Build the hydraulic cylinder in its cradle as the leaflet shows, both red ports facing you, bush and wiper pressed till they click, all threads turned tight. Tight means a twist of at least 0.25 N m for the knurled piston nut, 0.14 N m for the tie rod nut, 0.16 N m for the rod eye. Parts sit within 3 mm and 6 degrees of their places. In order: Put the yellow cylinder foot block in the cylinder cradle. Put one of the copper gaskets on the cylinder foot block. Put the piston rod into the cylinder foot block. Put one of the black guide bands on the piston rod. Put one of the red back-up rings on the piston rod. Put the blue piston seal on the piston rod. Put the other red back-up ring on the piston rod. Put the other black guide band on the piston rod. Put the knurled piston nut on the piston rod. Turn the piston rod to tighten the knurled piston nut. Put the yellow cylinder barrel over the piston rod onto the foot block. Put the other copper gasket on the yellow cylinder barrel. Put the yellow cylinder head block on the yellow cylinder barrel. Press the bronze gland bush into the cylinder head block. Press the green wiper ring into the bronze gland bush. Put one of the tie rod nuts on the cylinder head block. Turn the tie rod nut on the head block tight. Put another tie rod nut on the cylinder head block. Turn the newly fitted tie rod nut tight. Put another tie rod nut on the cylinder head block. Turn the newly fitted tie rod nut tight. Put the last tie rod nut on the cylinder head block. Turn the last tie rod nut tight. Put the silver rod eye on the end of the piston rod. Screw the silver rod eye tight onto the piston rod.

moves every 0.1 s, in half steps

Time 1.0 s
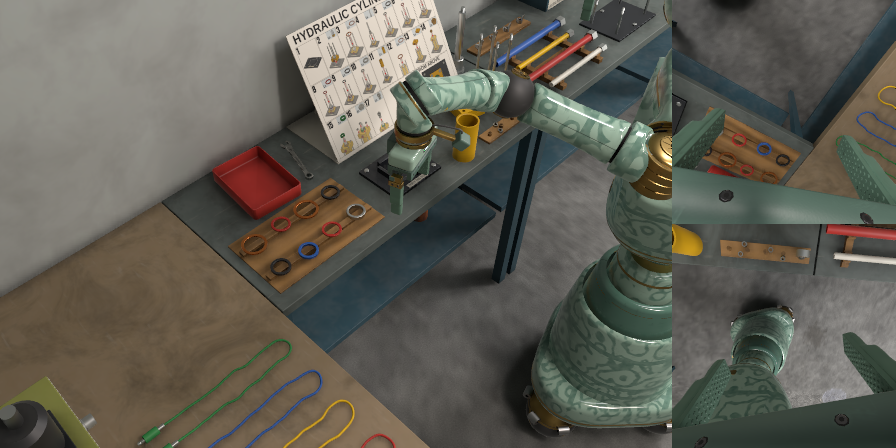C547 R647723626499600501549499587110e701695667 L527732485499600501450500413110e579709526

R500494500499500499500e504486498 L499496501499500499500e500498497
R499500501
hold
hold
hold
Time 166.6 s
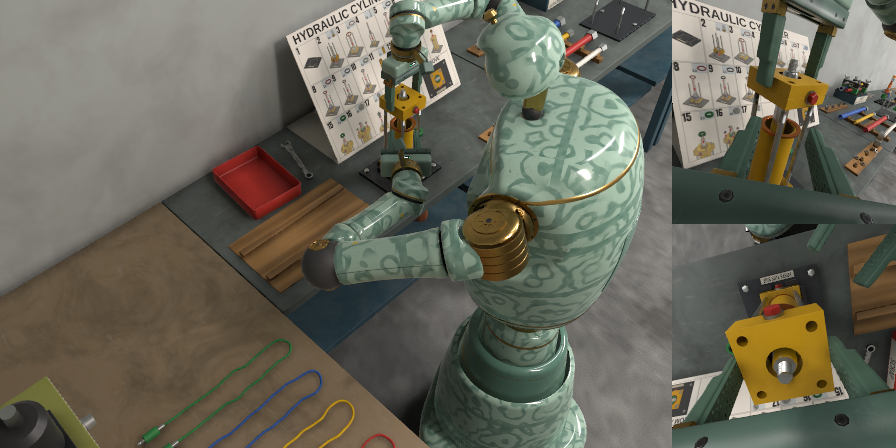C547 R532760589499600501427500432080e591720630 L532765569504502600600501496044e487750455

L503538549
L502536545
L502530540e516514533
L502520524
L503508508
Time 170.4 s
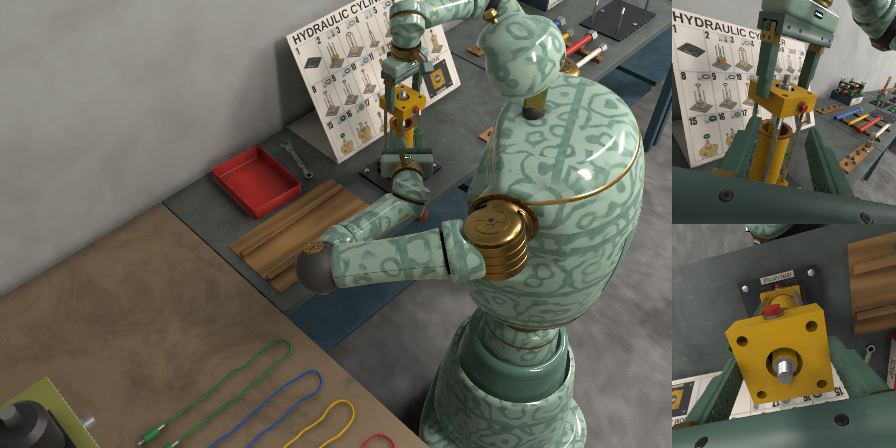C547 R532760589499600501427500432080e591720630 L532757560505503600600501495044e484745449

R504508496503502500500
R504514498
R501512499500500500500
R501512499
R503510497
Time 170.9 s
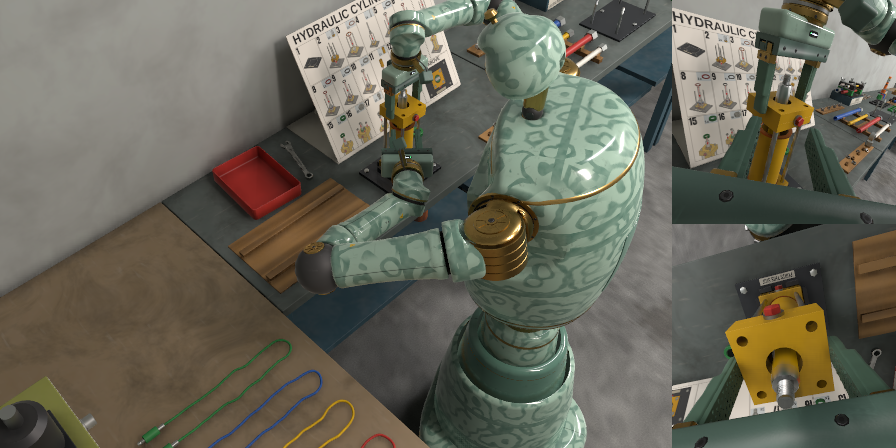C547 R533767589499600501426501432080e591722631 L532758560505503600600501495044e484745449

R503502497
hold
hold
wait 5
R503500497
R501512499
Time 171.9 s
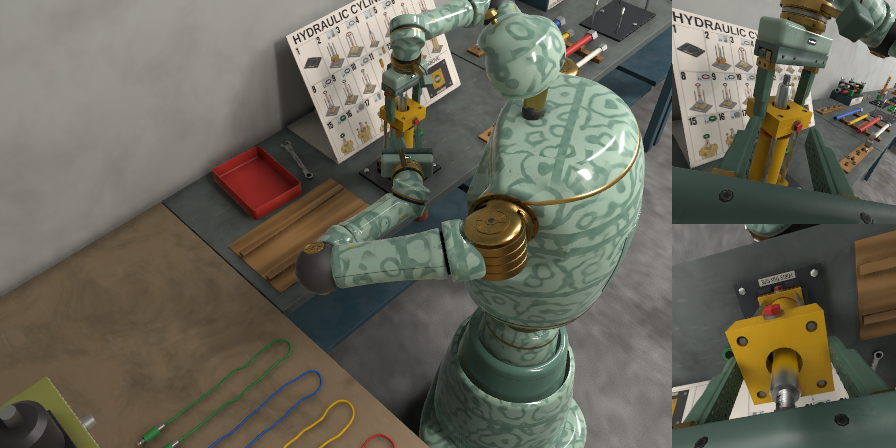C547 R533769589499600502426500432080e591723631 L532757560505503600600501495044e485745449

R501516499
R501512499
hold
R503496497
hold
hold
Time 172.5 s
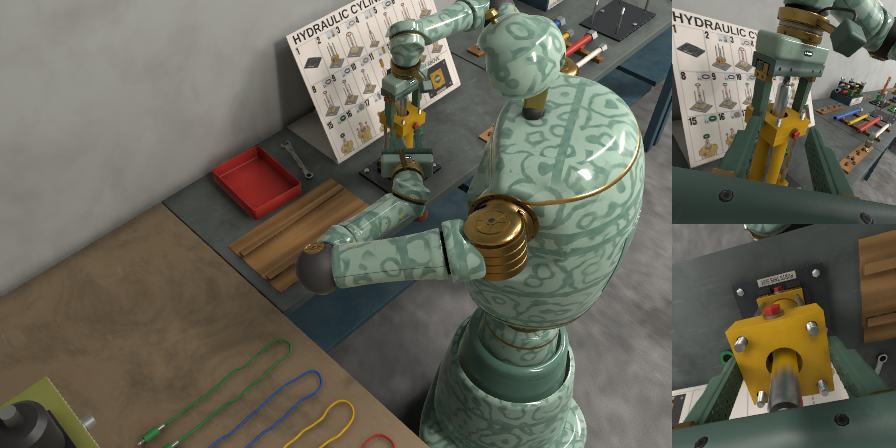C547 R533772589499600502426501432080e591725631 L532758560505503600600501495044e485745449

R503504500500500500512 L484498482
R503500500 L463498463e495482444
R501482499 L440498442
R500460497 L422498428
R500434497 L415498421
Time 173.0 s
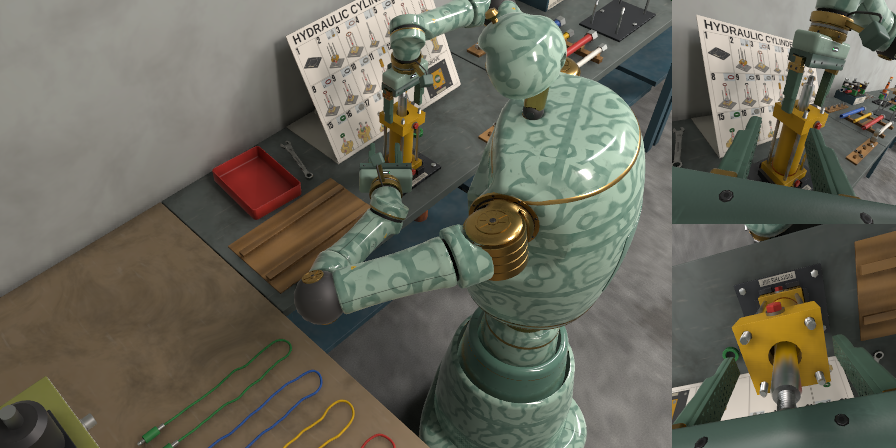C547 R533766589499600501426500432092e591723631 L517757546505503600600501495044e485741430

R501416499 L418498421
R504416498 L426496429503500500500
R501424499 L435496440
R501434499 L444498449
R501450499 L454502458
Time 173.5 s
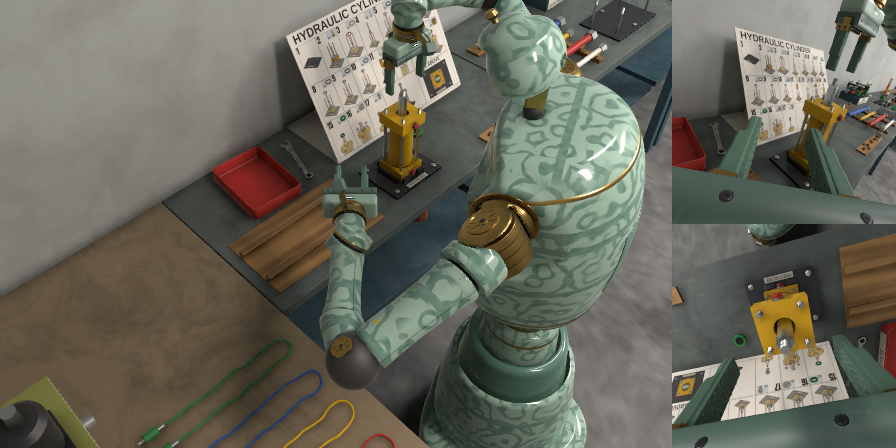C547 R533746589499600502426501432092e590713629 L498757528505502600600501495044e498749402

R501468499 L468502470499500501500e551572474
R501484501 L485500486e527538492
Le507512498
L501496501
hold
hold
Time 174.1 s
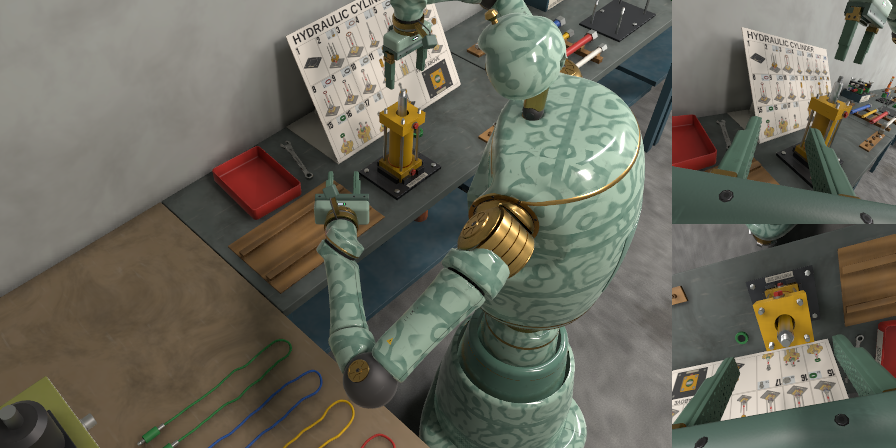C547 R533743589499600502426501432092e589710629 L495757526504503600600501496044e505759399

hold
L501498501
R500502500 L500498503
hold
R501500501
hold
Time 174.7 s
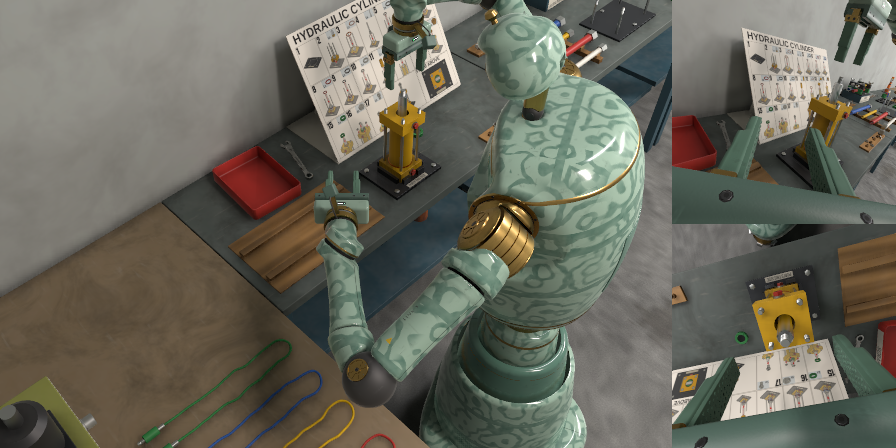C547 R533743589499600502426501432092e589711629 L495757526504503600600501496044e505759399

hold
hold
B498497502
B495492505
L504498501 B492486510
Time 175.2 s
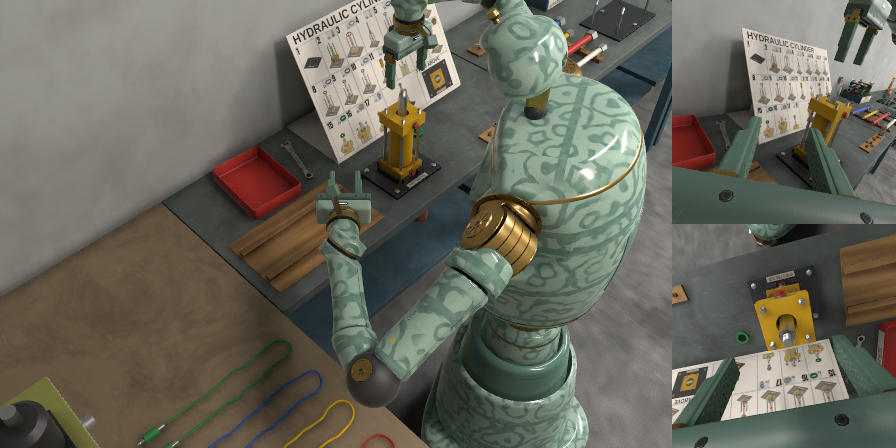C547 R534743590500600502427501432092e590711630 L497757526503503600600501497044e507759400

B488480514
B485475517
B482470520
B480466523
B478462526
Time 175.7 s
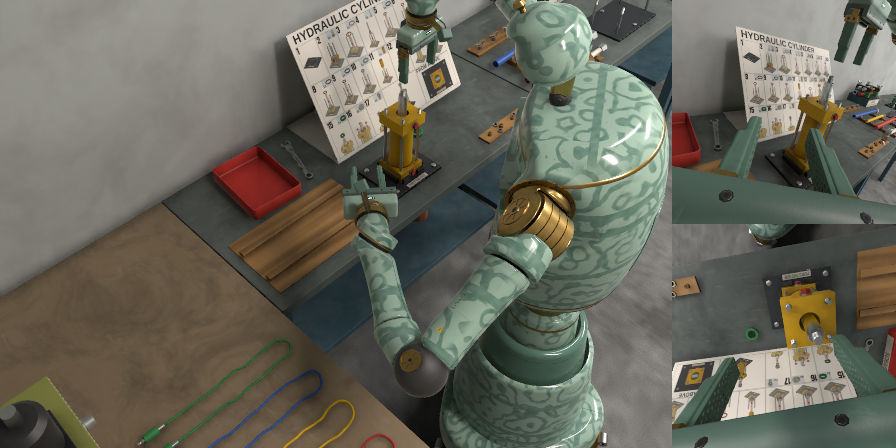C547 R541743596499600502432501426092e594711639 L509757530496503600600501504044e527759403

B476459528
B475458529
B475457529
B474456529
B475457529
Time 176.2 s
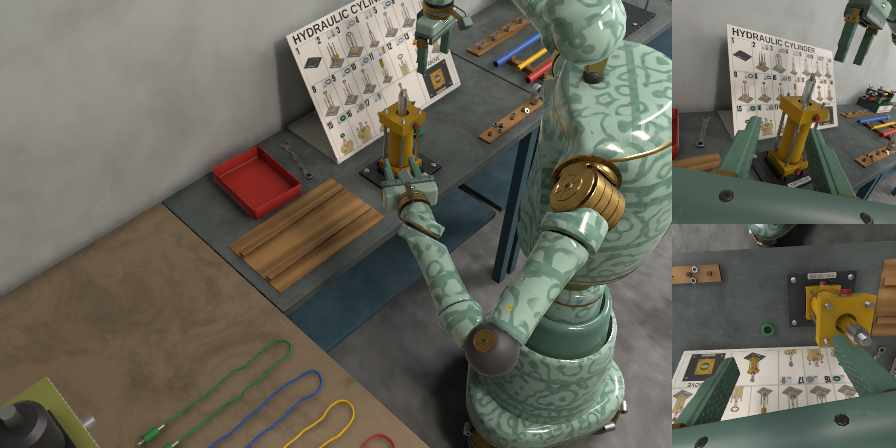C547 R552743605499600502441501419092e599711654 L527757536485503599599501515044e558758412

B476460528
B478462526
B480465523
B482470520
B484475517
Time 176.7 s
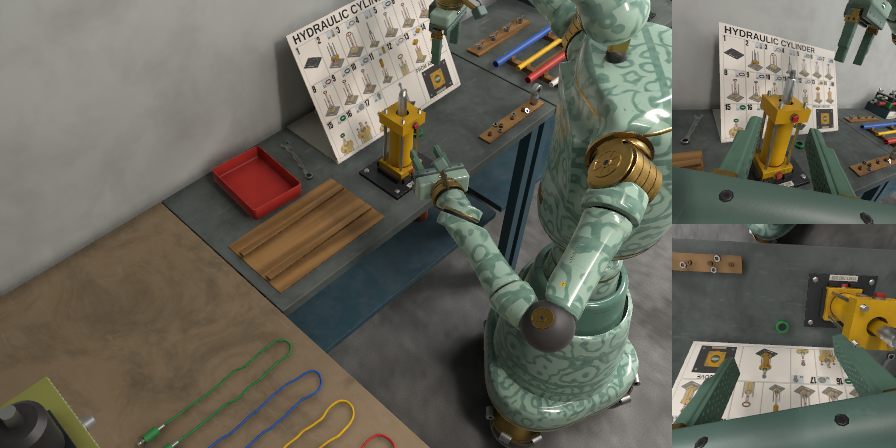C547 R559743614499600501448501414092e602711667 L541757543476503597597501524044e584758423

B488480514
B491485511
B495491506
hold
hold
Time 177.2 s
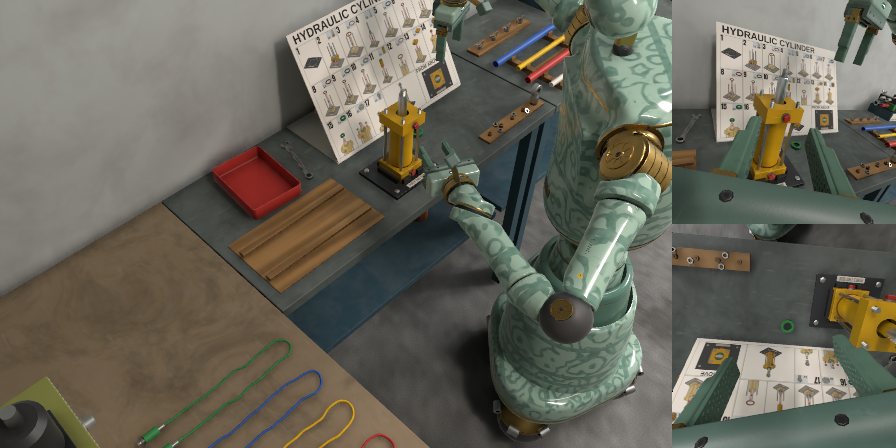C547 R561743617499600501451501413092e603711672 L545757545473503596596501527044e593758427

hold
hold
hold
R507508525500496503500
R511516553499492504500
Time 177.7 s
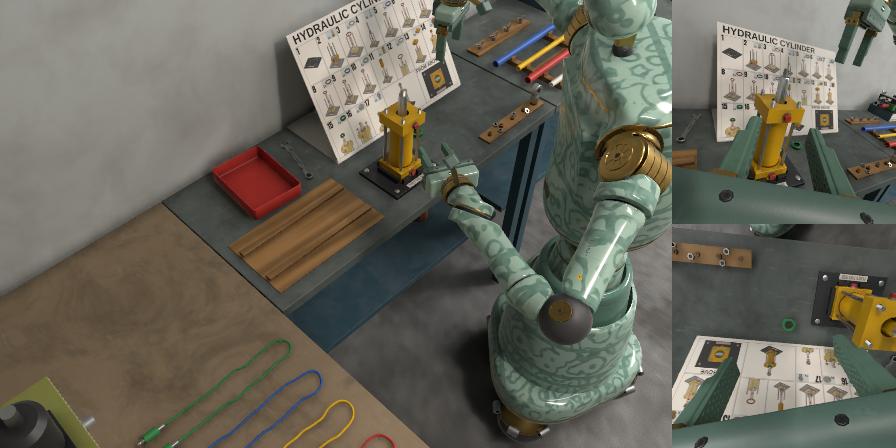C547 R562745620498600502452500412092e605711673 L545757545474503596596501526044e593758427

R516524583499486507500
R520532605498482509500
R522536615499482510500
R523536617500482511500
R523534617502482510500
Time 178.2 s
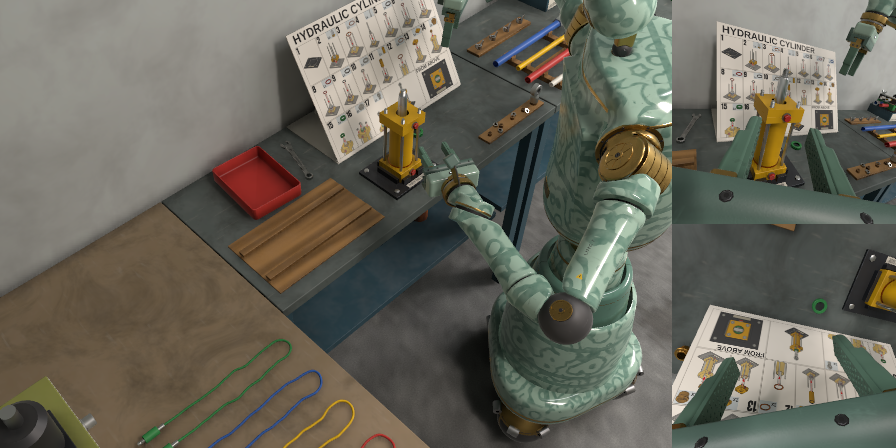C547 R567754649489599499468495405092e631719684 L545757545474503596596501526044e593759427

R523534617502482510500
R522534618502482510500
R522534618502480510500
R522534618500480511500
R522534618502482513500
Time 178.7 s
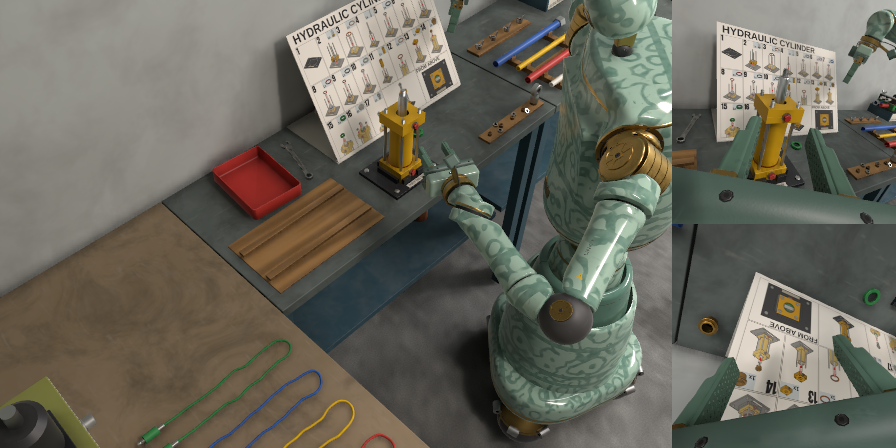C547 R573764682481598496486493401092e653725684 L545757545474503596596501526044e593758427

R522534618503482511500e539510496
R520536617503482511500e521512498
R515542614503482511500e510510498
R510554607505482513460
R499576586505480513460
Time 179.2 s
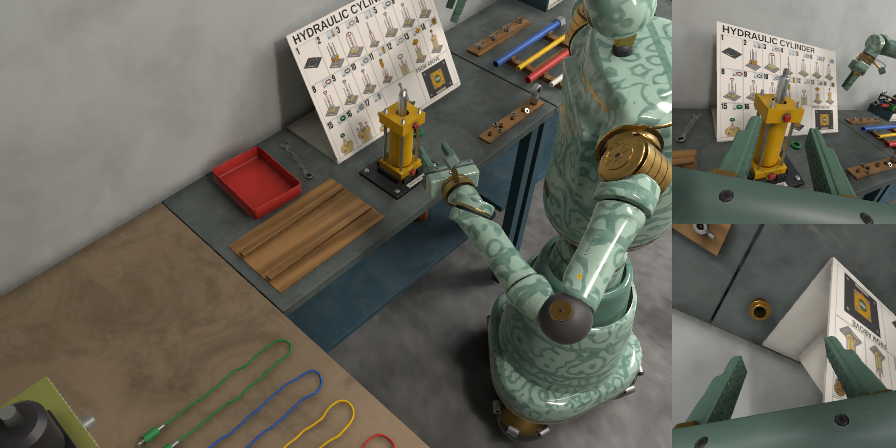C547 R578777712472596494505495400062e659727683 L545757545473503596596501526044e593758427

R487598561506478514467
R474610534506480514500
R471610514505484513500
R475588504505488510500
R480560501505492507500
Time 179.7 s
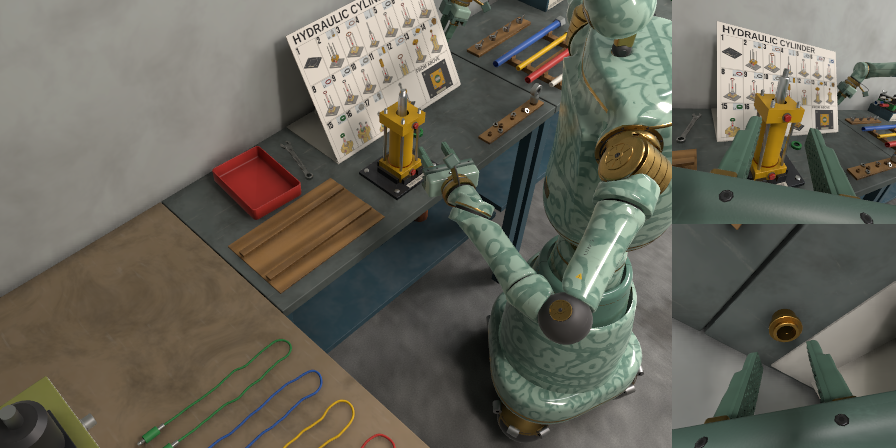C547 R573803719464593492521500402044e650728684 L545757545473503596596501527044e593758427

R489530498
hold
R499500499
hold
R499502499
R495514493
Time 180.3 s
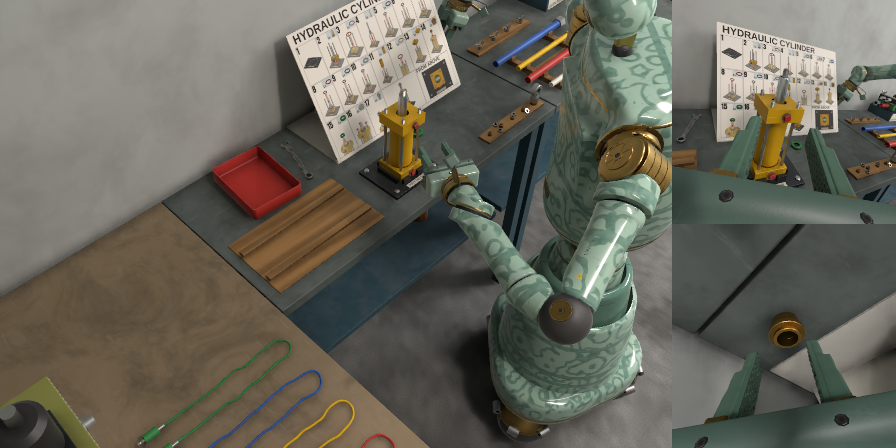C547 R571806719463593492522501402044e648728685 L545757545473503596596501527044e593758427

R492526488
R494526492
R497520497
R500510500
hold
